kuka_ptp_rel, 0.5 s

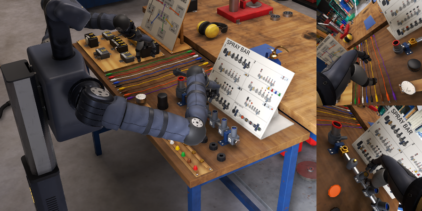R joints 64 24 -69 90 45 -65 35, 613 -15 965, 4 3 -100, 88 48 4, 23, tips 14 28 125, 24 66 126, 6 66 125, -10 41 66, -21 39 59. L joints 92 76 -89 124 59 -73 63, 497 327 1062, 0 0 -100, -98 -18 0, 60, tips 15 -9 124, 24 -84 125, 6 -85 126, -10 -40 66, -21 -39 60. Torso joints 742. Base. Camera -232 -1348 1985, 35 76 -55, 89 -45 -5

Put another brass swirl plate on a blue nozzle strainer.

R: PTP_REL {A1 -5.09, A2 7.71, A3 0.59, A4 18.21, A5 -9.94, A6 -12.09, A7 18.39}
R: GRIP(23.6)
L: PTP_REL {A1 -0.01, A2 -0.02, A3 -0.01, A4 -0.07, A5 0.01, A6 0.03, A7 -0.03}
L: GRIP(60.1)
